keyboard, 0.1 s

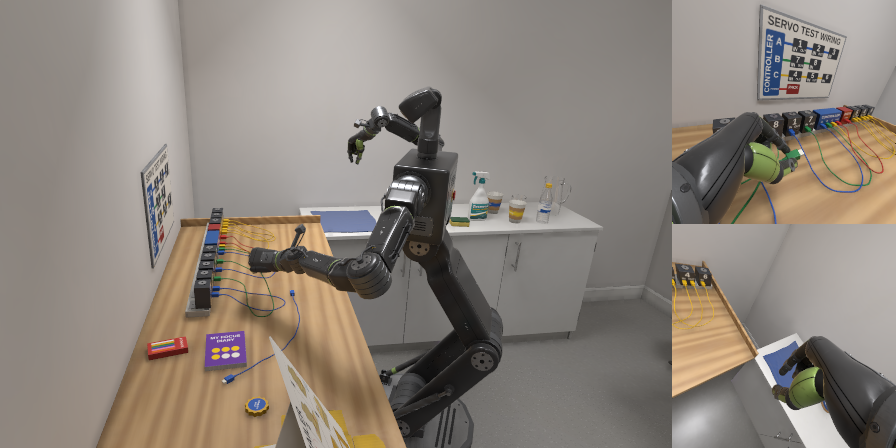R 92 449 1981, -5 100 -2, -65 -2 76, 7, tips 15 31 125, 15 63 125, 7 44 74, -10 40 66, -21 39 59. L -226 663 1407, -22 63 75, 96 28 4, 2, tips 19 -34 125, 16 -57 126, 6 -45 62, -10 -43 56, -22 -42 51. Base. Camera 781, 1 35 94, 100 -3 0

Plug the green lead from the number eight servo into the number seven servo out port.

R> w1 x1 L> w1 x2 B 7 -22 1.4
